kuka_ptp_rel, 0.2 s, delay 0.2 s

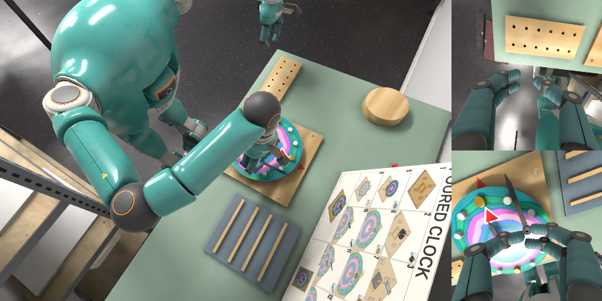R joints 111 53 -65 96 -87 99 -2, 525 -103 928, 2 -2 -100, -34 -94 1, 3, tips 0 -12 129, 12 12 131, -12 3 128. L joints 95 89 -43 127 -71 101 -26, 389 265 972, 0 0 -100, -1 -100 0, 20, tips 0 19 145, 12 -18 147, -12 -18 147. Torso joints 386. Base. Camera 625 -363 1594, -27 33 -90, 89 45 -10

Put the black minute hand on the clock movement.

R: PTP_REL {A1 0.38, A2 -2.33, A3 -0.39, A4 -0.05, A5 -0.41, A6 -0.23, A7 2.24}
R: GRIP(0.0)
L: PTP_REL {A1 0.03, A2 -0.06, A3 -0.02, A4 -0.03, A5 -0.02, A6 0.03, A7 0.02}
L: GRIP(20.0)
